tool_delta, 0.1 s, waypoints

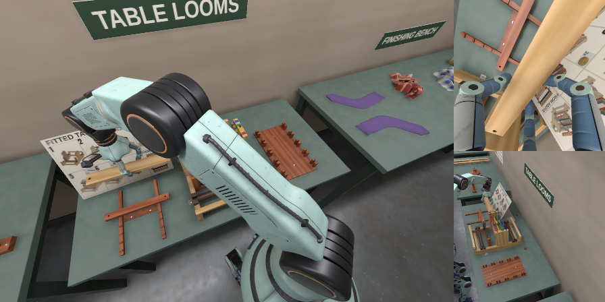R -377 568 345, -1 100 0, -36 0 93, 59, tips 0 -41 147, 30 19 146, -31 18 146. Base. Head -31 54. Camera 779, 0 81 59, 100 0 0

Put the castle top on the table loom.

R471502457501499499485t500508498i499496499m501495499 B500500500 E501500
